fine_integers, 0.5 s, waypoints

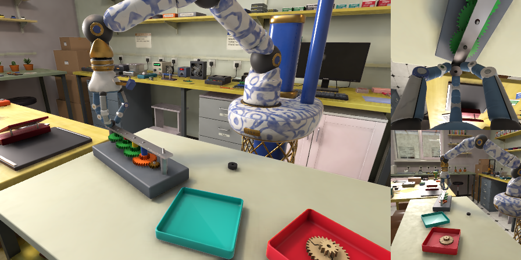R 558 -287 107, 0 0 -100, 95 -30 -1, 21, tips 0 -19 146, 17 9 146, -15 9 146. Camera 945 296 327, -77 -53 -36, -57 82 1
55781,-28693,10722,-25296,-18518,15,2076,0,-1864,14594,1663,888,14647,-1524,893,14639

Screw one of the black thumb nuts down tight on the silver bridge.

55822,-28641,10692,-31294,-2397,133,582,0,-1048,14262,478,353,14112,-359,192,14032
